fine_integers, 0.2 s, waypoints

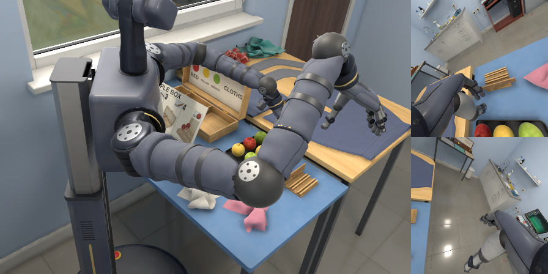R 567 -224 537, 0 0 -100, 100 0 0, 96, tips 15 -12 123, 21 106 124, 4 106 125, -13 107 122, -28 104 102. L 591 234 143, -1 0 -100, -85 52 1, 14, tips 15 -32 124, 23 -61 125, 6 -61 125, -10 -40 66, -21 -39 60. Base. Camera 121 -965 1061, 11 79 -60, 99 -9 7
56740,-22370,53656,22207,22211,0,9600,1495,-1203,12306,2111,10564,12424,395,10632,12533,-1254,10667,12163,-2814,10435,10223,59107,23352,14346,15309,-27399,-100,1357,1473,-3232,12383,2337,-6083,12543,606,-6097,12538,-985,-3996,6603,-2108,-3878,5952,0,0,0

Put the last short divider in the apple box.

56765,-22379,53639,22214,22221,1,9600,1492,-1200,12307,2113,10562,12425,393,10631,12533,-1256,10666,12164,-2816,10434,10224,62127,20934,12510,13074,-28596,11,1375,1472,-3303,12388,2333,-6080,12543,604,-6107,12544,-990,-3987,6601,-2081,-3883,5959,6,1,0
